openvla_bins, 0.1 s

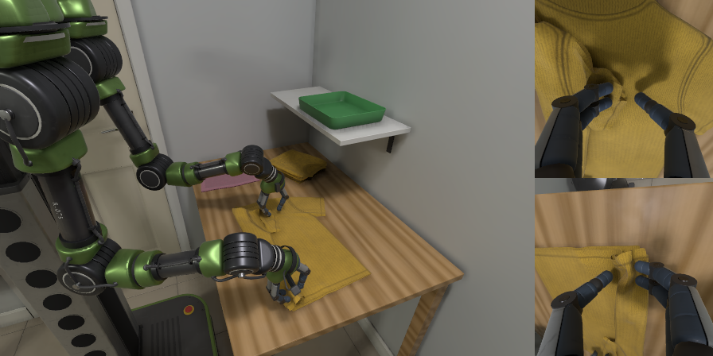R 65 293 736, 27 75 60, -85 48 -21, 30, tips 0 -24 145, 12 23 146, -12 23 147. L 22 115 1035, 3 85 52, 90 -26 36, 30, tips 0 24 146, 12 -23 147, -12 -23 147. Base. Camera 1457, -3 -85 -52

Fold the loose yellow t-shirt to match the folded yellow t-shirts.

128 126 127 128 128 128 59 128 129 128 128 127 128 128 127 128 129 126 127 129 129 127 57 128 127 128 128 129 128 128 129 128 128 128 128
